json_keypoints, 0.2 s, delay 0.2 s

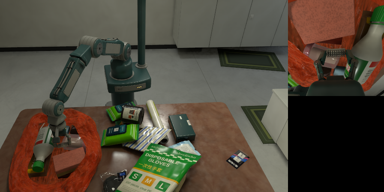R 593 -365 98, 11 1 -99, 5 -100 0, 49. Base. Camera 1408 -175 943, -78 19 -60, 22 97 1
{"arm": {"points": [579.0, -365.8, 216.7, 590.8, -330.4, 97.5, 594.5, -399.7, 97.5]}, "base": [0.0, 0.0, 0.000]}

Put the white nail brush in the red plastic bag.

{"arm": {"points": [586.0, -361.8, 195.8, 597.5, -328.0, 76.6, 601.6, -393.7, 76.5]}}
